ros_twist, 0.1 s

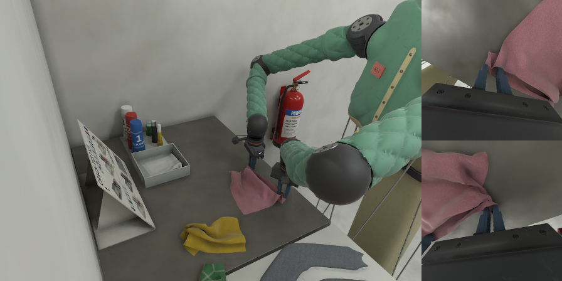R 515 -177 28, 0 0 -100, 9 -100 0, 8. L 445 14 28, 0 0 -100, 71 -71 0, 20. Base. Camera 915 818 838, -17 -82 -55, -98 18 3

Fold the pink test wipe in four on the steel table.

right_twist: {linear: {x: 0.000, y: 0.000, z: 0.000}, angular: {x: 0.00, y: 0.00, z: 0.00}}
right_gripper: {position: 0.024}
left_twist: {linear: {x: 0.000, y: 0.000, z: 0.000}, angular: {x: 0.00, y: 0.00, z: 0.00}}
left_gripper: {position: 0.024}
cmd_vel: {linear: {x: 0.000, y: 0.000}, angular: {z: 0.00}}
